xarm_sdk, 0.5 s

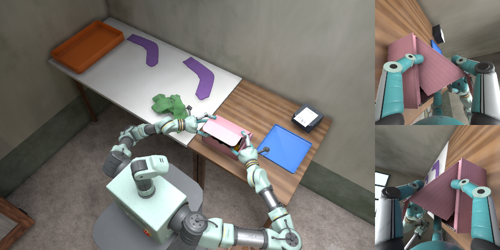R 547 -113 117, 64 75 -17, -22 -4 -97, 64, tips 0 -40 146, 35 19 146, -35 20 146. L 535 55 117, 74 -65 -17, 22 0 98, 65, tips 0 40 146, 36 -19 146, -36 -21 147. Base. Camera -208 -428 1345, 43 38 -81, 64 -77 -2
right.set_servo_cartesian([547.4, -113.0, 116.8, -100.0, 8.2, -41.8])
right.set_gripper_position(386)
right.move_thumb(0.0, -40.0, 146.3)
right.move_index(35.3, 19.0, 146.4)
right.move_middle(-35.1, 20.4, 146.5)
left.set_servo_cartesian([535.3, 55.0, 117.4, 99.7, 8.3, 50.0])
left.set_gripper_position(392)
left.move_thumb(0.0, 40.0, 146.0)
left.move_index(36.2, -19.3, 146.4)
left.move_middle(-35.7, -20.6, 146.6)
base.move(0.0, 0.0, 0.0)

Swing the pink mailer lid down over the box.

right.set_servo_cartesian([543.8, -117.5, 129.5, -100.0, 8.5, -41.9])
right.set_gripper_position(647)
right.move_thumb(0.0, -61.1, 146.1)
right.move_index(58.2, 38.0, 145.2)
right.move_middle(-50.6, 28.7, 146.5)
left.set_servo_cartesian([536.3, 54.7, 116.1, 99.8, 8.7, 50.0])
left.set_gripper_position(400)
left.move_thumb(0.0, 40.0, 147.0)
left.move_index(36.2, -24.3, 147.4)
left.move_middle(-35.7, -20.0, 146.7)
base.move(-0.2, -0.1, 0.0)
